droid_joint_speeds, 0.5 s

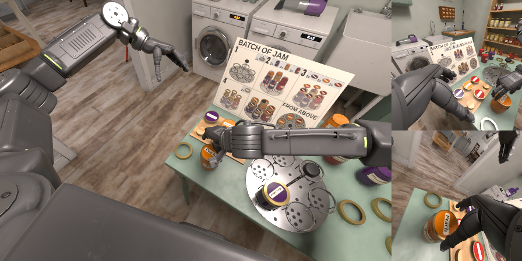R joints 83 25 -104 124 39 -62 69, 392 51 120, 1 0 -100, 71 71 1, 80, tips 12 -7 104, 20 86 105, 5 85 105, -8 34 55, -18 33 50. L joints 70 57 -60 82 123 -74 -8, 529 228 272, -41 -49 -77, -77 64 0, 81, tips 13 11 103, 18 -89 104, 4 -89 105, -10 -90 102, -24 -87 86. Torso joints 791. Base. Camera 123 24 600, 54 17 -82, 30 -95 0

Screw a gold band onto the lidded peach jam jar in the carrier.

[-0.01, -0.01, 0.01, 0.02, -0.01, -0.02, 0.01, 0.01, 0.000, 0.000, 0.000, 0.000, 0.000, 0.000, 0.000, 0.000, 0.000, 0.000, 0.000, 0.000, 0.000, 0.000, 0.000, 0.00, 0.00, 0.00, 0.00, 0.00, 0.00, 0.00, 0.00, 0.000, 0.000, 0.000, 0.000, 0.000, 0.000, 0.000, 0.000, 0.000, 0.000, 0.000, 0.000, 0.000, 0.000, 0.000, 0.000, 0.000, 0.000, 0.000]
